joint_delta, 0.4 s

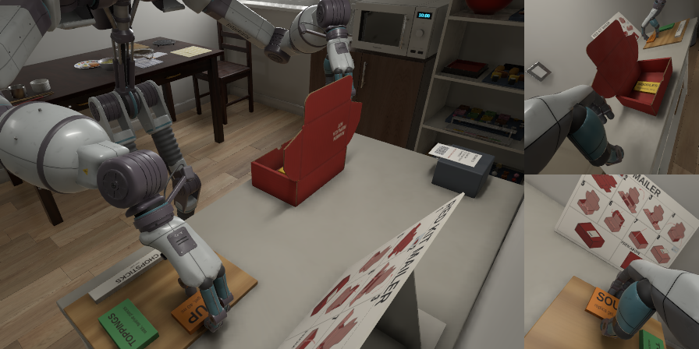R joints 79 49 -69 70 56 -49 29, 882 -431 30, -1 0 -100, 100 -5 -1, 52, tips 21 21 153, 30 92 155, 5 96 155. L joints 50 45 -21 108 59 -80 -3, 697 272 156, 0 1 -100, -82 57 1, 61, tips 21 -18 153, 30 -99 154, 6 -99 154. Torso joints 516. Base. Camera 1247 -659 565, -57 61 -54, 74 67 -2

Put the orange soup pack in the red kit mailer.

R507511505522509486491484t501511499i500492499m500495499 L500501501501500500500501t500500500i500500500m500500500 B500500500
